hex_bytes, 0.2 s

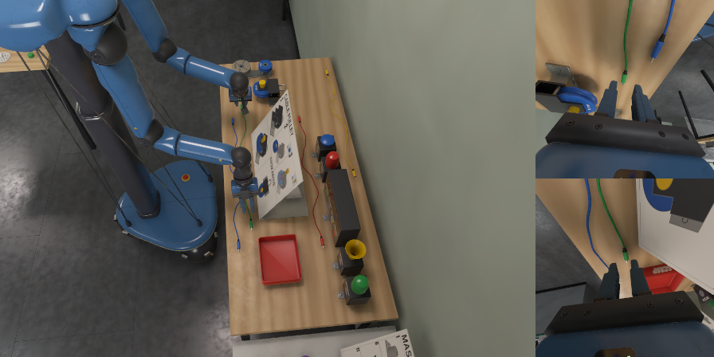R -74 1303 689, 9 92 -38, 99 -5 11, 23. L -120 1303 1221, -4 92 39, -100 -1 -8, 28. Base. Camera 1379, 0 85 53, 100 0 0

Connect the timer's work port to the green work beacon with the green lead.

82280782B7FB802832C1D7FB81B8368048107E6B3B800800800
